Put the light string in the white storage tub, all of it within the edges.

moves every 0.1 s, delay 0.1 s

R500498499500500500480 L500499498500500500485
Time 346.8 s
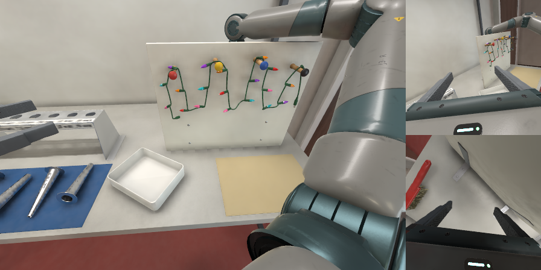C539 R530581401500600500423500436128e595505346 L414547324561507579579504439128e360607217

R500485504501495500500 L509500500498497500500
R501464512504488500474 L524501503494494500475
R502444519506481499500 L538502505491490500500
R504432521507477499484 L546502506489488499485
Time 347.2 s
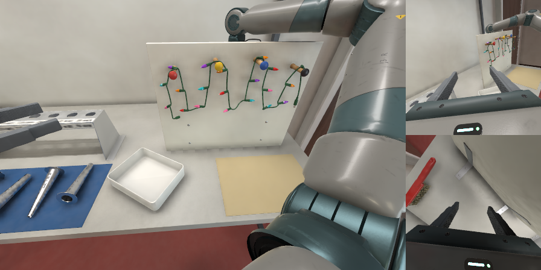C539 R530575403500600502428501431088e595504346 L418548325558510581581502442099e360606218

R505428519508474498500 L549502508488487499500
R507427515510471497487 L548502509488487499486
R509428509512469495500 L548502510488487499500
R512431503514468494487 L548502511488487499485
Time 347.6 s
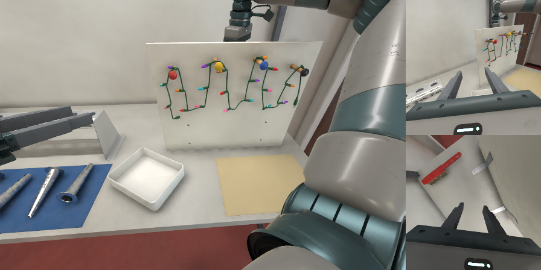C539 R532553409500599511450509414059e592498343 L433549328546521586589495454070e360599229

R514435497515468493500 L548501511488487499500
R515438492515468491490 L547501512488487499485
R516441486515469490500 L547502513488487500500
R518444480515469489500 L547503514488487500496
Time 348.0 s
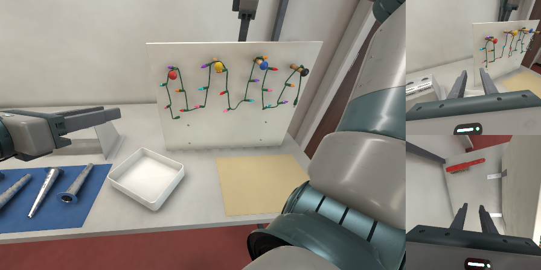C539 R536533409501596526484526405036e595494337 L448550332534532588594489468040e367589250

R520446472516470488500 L547503515488487500500
R522449463516470487500 L547502516488487500500e546456557
R524454454516471485500 L547502516488488500500e541445547
R525460446515473484500e534499461 L546502517488488500500e537436538
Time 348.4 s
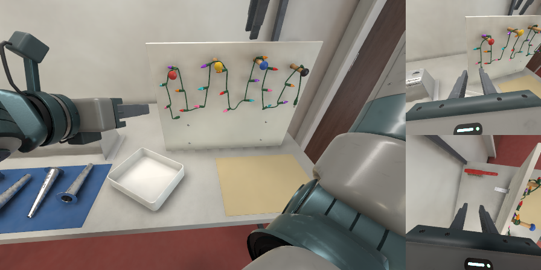C539 R541518402501591541516540410036e603492328 L461551336524542588597485481036e381576270

R524470439513474484500e535497452 L545503518488488499500e536429531
R523480434511475484500e536499447 L544503519488487499500e538428527
R522494431509475484500e537505447 L544503519489487499500e542428522
R520507430507476484500e537510447 L544503520489488500500e546430518
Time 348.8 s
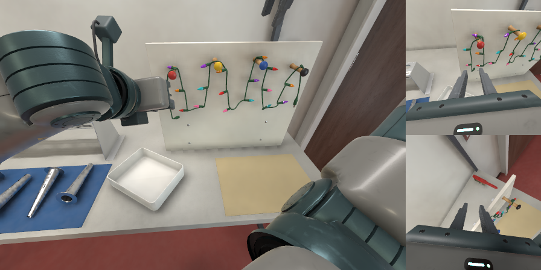C539 R549507382502582557551548429036e614492315 L477552344511555583599483498036e392555281

R519520432504477485500e537518454 L535502517491491500500e539444512
R517531434502478485500e536524458 L521500510494494500500e525466506
R515543442500478486500e535533470 L509499504e511485502
R514553452500479486500e534539475
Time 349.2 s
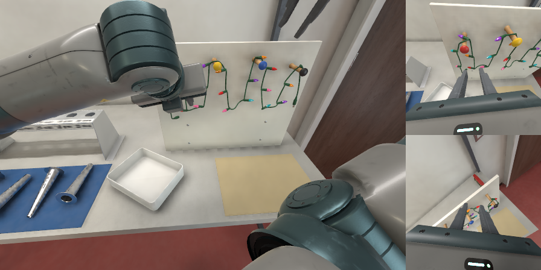C539 R555513361500578562575541448036e626497299 L487553349503562578598484510036e404536286

R515561468499480487500e532548489
R516567485498482489500e528555503
R516570502497484490500e524556509
R514570514497486491500e520558515
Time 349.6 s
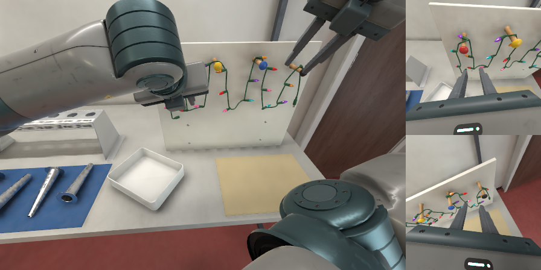C539 R560533352497578562589530466036e637511293 L488553349503563578598483510036e406535286

R510556515498489492500e514548515
R505534509499493495500
hold
hold
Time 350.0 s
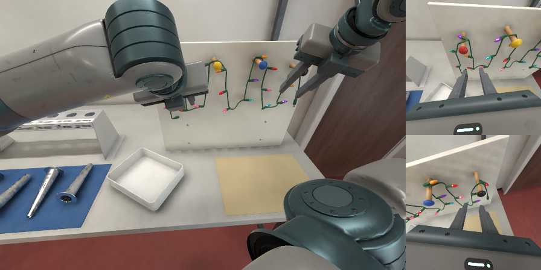C539 R563549356496580560594523476036e642527297 L488553349503563578598483510036e405535286

hold
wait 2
R500499499
hold
L500498497
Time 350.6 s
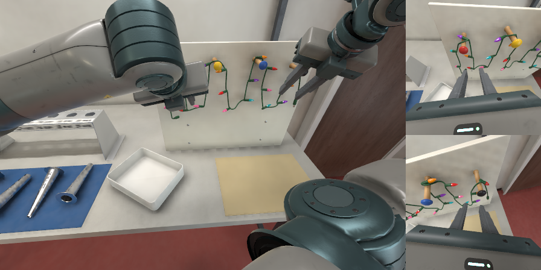C539 R564550357496580560595522476036e642528298 L488553349503563578598483510036e406535286

hold
hold
hold
R500499500500500500495 L500499500500500500495
R499503508 L500503510
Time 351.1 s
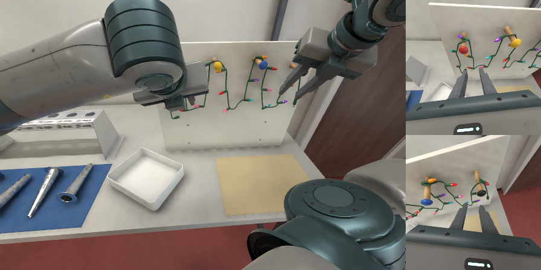C539 R564550357496580560595522476036e642528298 L488553349503563578598483510036e406535286

R498507517 L500507520
R498511523 L500510527500500500497
R498514525 L500512528
R498515521 L501512525
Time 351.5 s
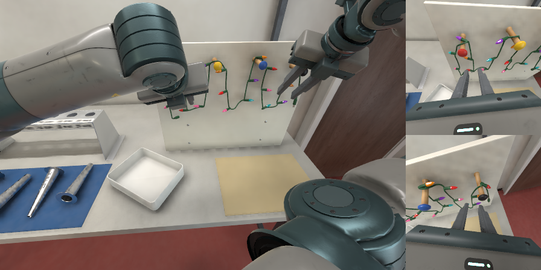C539 R563552361496580560595522476031e641529301 L488555354503563578598483510028e406537287

R498514516501500500497 L501512520
R499510509 L501508512
L500504506
hold
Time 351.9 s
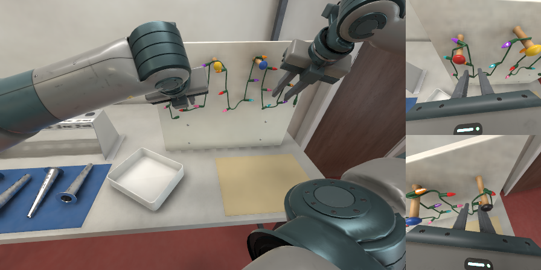C539 R563557367496580560595522476028e641532303 L488559361502563578598484510028e408540288

R499500499500500500472 L500499499501500499472
hold
hold
hold
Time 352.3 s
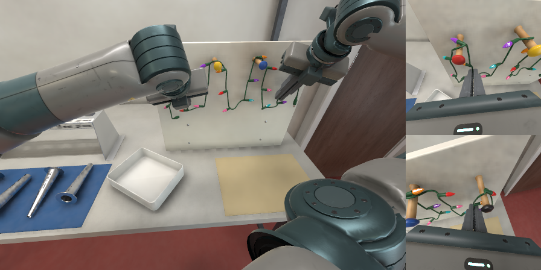C539 R563558368496580560595522476003e641532304 L488559362503563578598483510003e408540288

R500498499
hold
hold
hold
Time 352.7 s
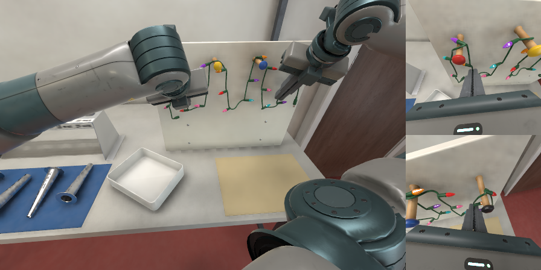C539 R563558368496580560595522476003e641532304 L488559362503562578598483510003e408540288

hold
R500498497
hold
R500497497
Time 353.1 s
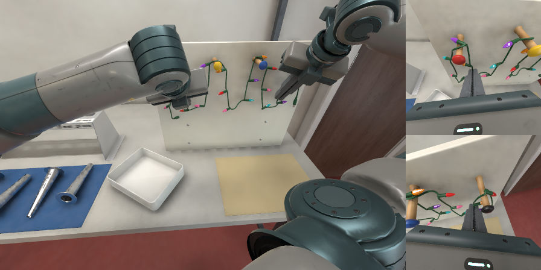C539 R563557368496580560595522476003e641532304 L488559362503562578598483510003e408540288

hold
hold
hold
hold
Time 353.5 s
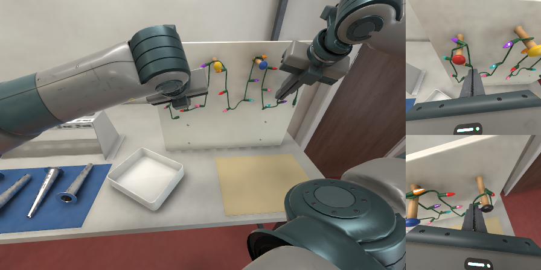C539 R563557368496580560595522476003e641532304 L488559362503562578598483510003e408540288

hold
R491488492 L509488495
R483477486 L518477491
R480463483 L523463489
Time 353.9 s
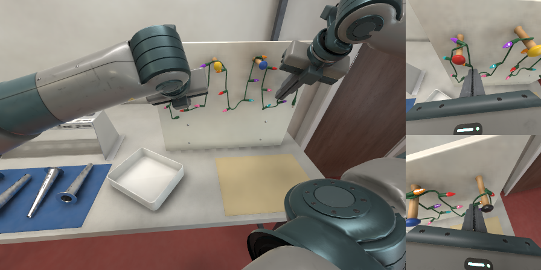C539 R563557367496580560595522476003e641531304 L488559362503562578598483510003e408540288

R482458484 L521458489e523462500
R487466489 L515466491e515466497
R492479493 L508479494e508478497
hold
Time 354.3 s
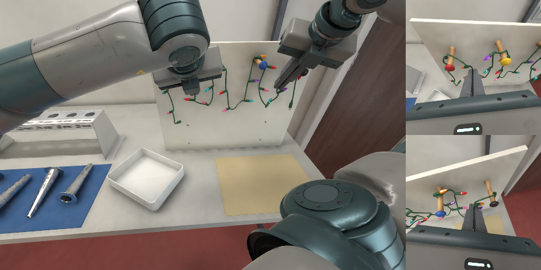C539 R557546363497580560595521476003e636521307 L495548359503563578598483510003e414530288

hold
hold
L500498498
hold
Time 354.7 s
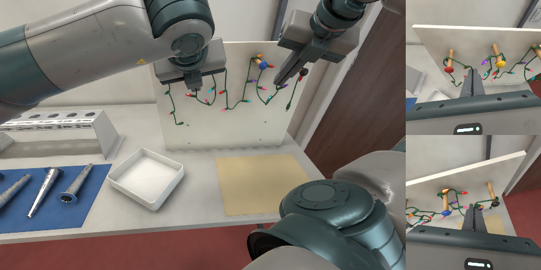C539 R556544362496580560595522476003e636519306 L496546359503563578598483510003e415528288

hold
hold
L499498498
hold
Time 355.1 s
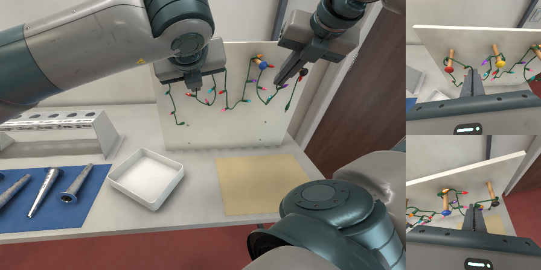C539 R556544362496580560595522476003e636519307 L496546359503562578598483510003e415528288

hold
L500499498
hold
hold
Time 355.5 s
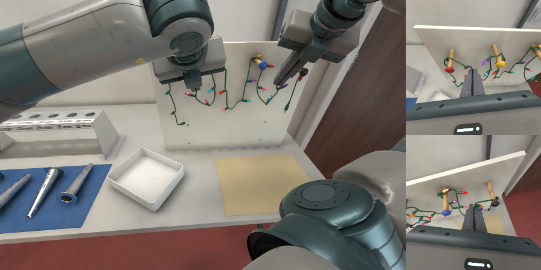C539 R556544362496580560595522476003e636519306 L496545358503562578598483510003e415528288

hold
hold
R499497498 L500497498
R499492498e500496503 L500492498e502493501
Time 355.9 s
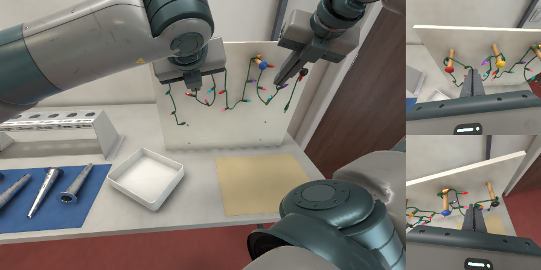C539 R556544362496580560595522476003e636519306 L496545358503562578598483510003e415528288

R500484498e500488503 L500484498e501485501
R500475498e500480503 L500475498e501477501
R500467498e500472501 L500468498e502471500
R500464498e499469500 L500465498e502469500
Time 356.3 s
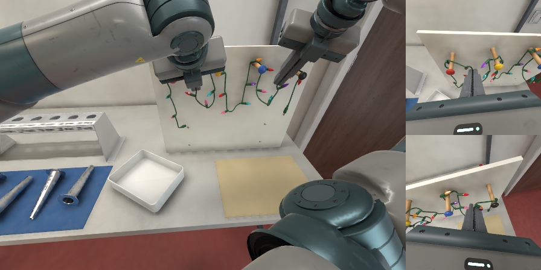C539 R556543362496580560595522476003e636518307 L496545358503562578598483510003e415526288

R500465499e499470500 L500466499e502469500
R499468499e500472501 L500468499e502471500
R499471499e500474501 L500470499e502472501
R499472499e500475501 L500471498e501473501
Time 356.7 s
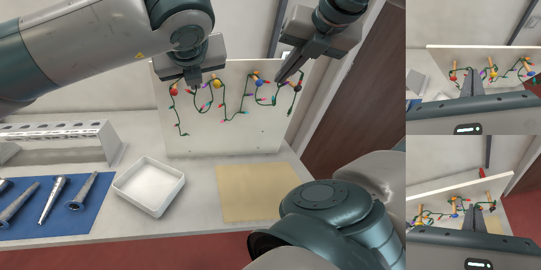C539 R556542362496580560595522476003e635518306 L496544358503562578598483510003e415527288

R500473498e500476501 L499473498e501474501
R500474498e501477502 L499474498e501475501
R500472498e501475502 L499473498e501474501
R500472498e501475502 L500472498e501473501
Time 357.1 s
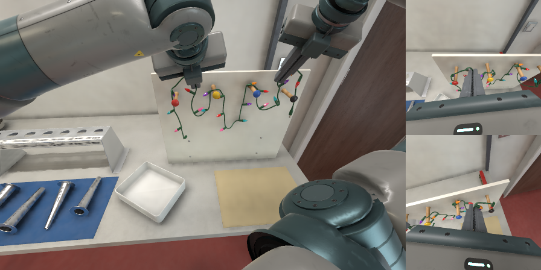C539 R556542362496580560595522476003e635518306 L496544358503562578598483510003e415526287

R500474498e501476503 L500475498e501475501
R500481498e501483504 L500481498e501481502
hold
hold
